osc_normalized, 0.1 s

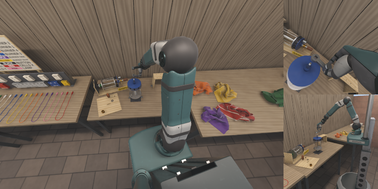R 618 4 357, 2 10 -99, 99 -16 0, 10, tips 15 29 124, 15 63 125, 6 45 63. Camera 10 154 926, 56 -15 -82, -26 -96 0

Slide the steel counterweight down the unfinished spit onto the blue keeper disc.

[-0.012, 0.007, -0.021, -0.026, 0.000, 0.040, 1.00, 0.000, 0.000, 0.000, 0.000, 0.000, 0.000, 0.000, 0.000, 0.000]
